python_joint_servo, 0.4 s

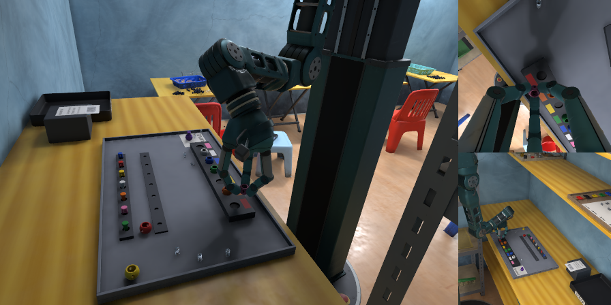R joints -13 3 102 42 -103 96, 365 142 61, 0 1 -100, 30 -95 -1, 15, tips 0 -16 152, 13 8 152, -15 9 152. Torso joints 744. Base. Camera 671 536 394, -50 -74 -46, -84 54 5
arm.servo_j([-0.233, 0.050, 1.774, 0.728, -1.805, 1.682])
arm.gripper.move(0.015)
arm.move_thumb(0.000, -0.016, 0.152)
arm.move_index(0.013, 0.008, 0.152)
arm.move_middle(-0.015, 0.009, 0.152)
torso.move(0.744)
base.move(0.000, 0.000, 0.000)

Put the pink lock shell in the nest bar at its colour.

arm.servo_j([0.138, -0.093, 1.932, 0.715, -1.802, 1.715])
arm.gripper.move(0.001)
arm.move_thumb(0.000, -0.003, 0.146)
arm.move_index(-0.003, -0.001, 0.143)
arm.move_middle(0.001, -0.001, 0.143)
